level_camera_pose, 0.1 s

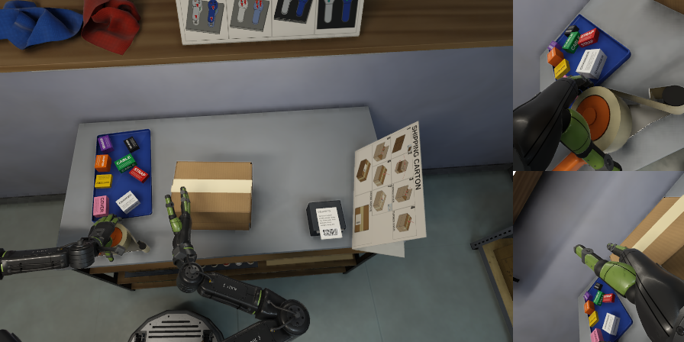R -278 940 330, -84 8 53, 54 11 84, 52, tips 78 74 92, 26 138 104, 4 144 111, -16 133 108, -34 112 97. L -501 1200 311, -2 100 -3, 3 -3 -100, 96, tips 15 26 114, 21 -120 115, 4 -121 116, -13 -121 113, -28 -117 92. Base. Camera 1237, 1 90 44, 100 -1 0
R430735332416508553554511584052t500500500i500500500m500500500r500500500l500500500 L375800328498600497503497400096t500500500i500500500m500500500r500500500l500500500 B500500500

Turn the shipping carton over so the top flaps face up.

R430735332416508553554511584028t479529483i501503496m500508491r499508492l494509490 Ll500501501
